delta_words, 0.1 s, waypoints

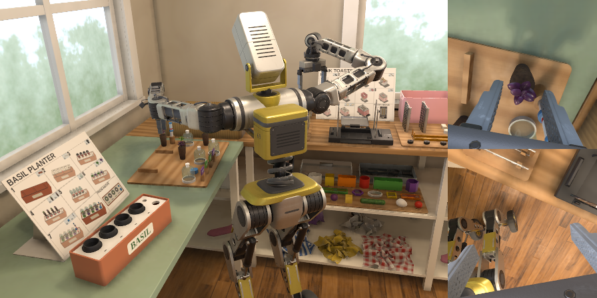R 379 466 1796, 0 100 0, 94 0 35, 110. L -345 663 1866, 0 100 0, 21 0 98, 46. Base. Camera 1583, -2 39 92, 100 6 0

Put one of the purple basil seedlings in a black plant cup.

R up 1 near 1 L down 23 cw 1 B500500500
